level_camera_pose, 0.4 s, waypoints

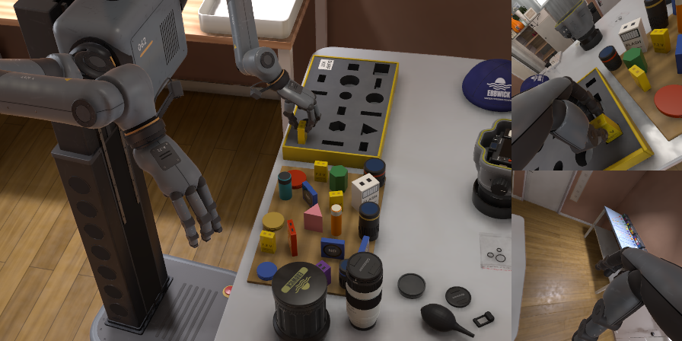R -176 917 884, -1 100 0, 64 1 -77, 96, tips 17 -13 122, 29 106 123, 6 107 125, -18 107 121. L 25 1416 1665, 2 100 -2, -97 2 25, 15, tips 16 -31 123, 25 -62 125, 6 -62 124, -14 -43 56. Base. Camera 1517, -5 69 72, 100 7 0
R456729471499600500564501423096t500500500i500500500m500500500r500500500 L506854666502600498403502525015t500500500i500500500m500500500r500500500 B500500500

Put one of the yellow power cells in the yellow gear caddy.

R456729471500600500564500423096 L506858666500600500403500525000t502486495i499507498m500507497
